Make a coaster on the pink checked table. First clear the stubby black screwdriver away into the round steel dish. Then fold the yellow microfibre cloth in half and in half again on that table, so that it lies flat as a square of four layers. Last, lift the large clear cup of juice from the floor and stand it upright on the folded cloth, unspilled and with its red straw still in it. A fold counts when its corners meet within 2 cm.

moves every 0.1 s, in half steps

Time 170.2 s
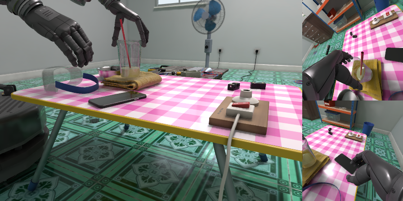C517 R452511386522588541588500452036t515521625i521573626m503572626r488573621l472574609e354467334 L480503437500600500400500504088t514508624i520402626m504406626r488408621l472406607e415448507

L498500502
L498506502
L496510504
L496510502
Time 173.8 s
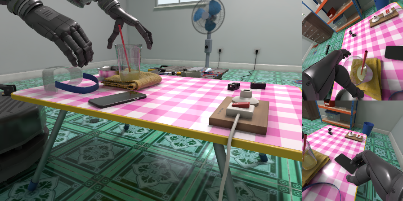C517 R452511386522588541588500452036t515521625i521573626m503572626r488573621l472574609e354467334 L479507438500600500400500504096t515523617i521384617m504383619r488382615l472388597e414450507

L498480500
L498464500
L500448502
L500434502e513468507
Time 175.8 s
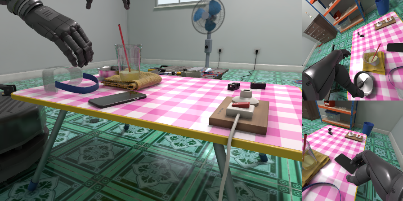C517 R452511386522588541588500452036t515521625i521573626m503572626r488573621l472574609e354467334 L459472455500600500400500504096t515523617i521384617m504383619r488382615l472388597e414429533

hold
hold
hold
hold
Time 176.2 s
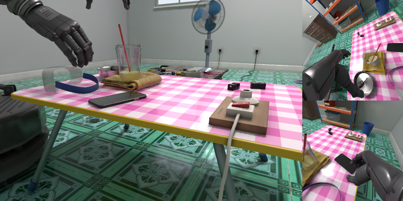C517 R452511386522588541588500452036t515521625i521573626m503572626r488573621l472574609e354467334 L459472455500600500400500504096t515523617i521384617m504383619r488382615l472388597e414429533

hold
hold
hold
hold
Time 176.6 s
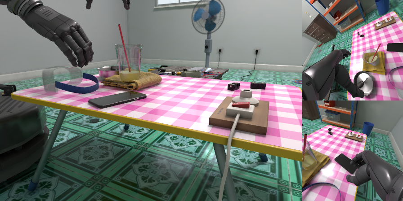C517 R452511386522588541588500452036t515521625i521573626m503572626r488573621l472574609e354467334 L459472455500600500400500504096t515523617i521384617m504383619r488382615l472388596e414429533

hold
hold
hold
hold
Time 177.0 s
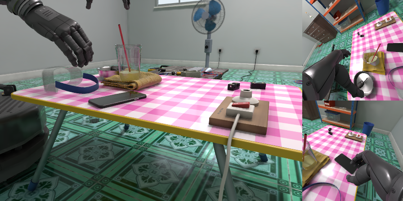C517 R452511386522588541588500452036t515521625i521573626m503572626r488573621l472574609e354467334 L459472455500600500400500504096t515523617i521384617m504383619r488382615l472387596e414429533

done
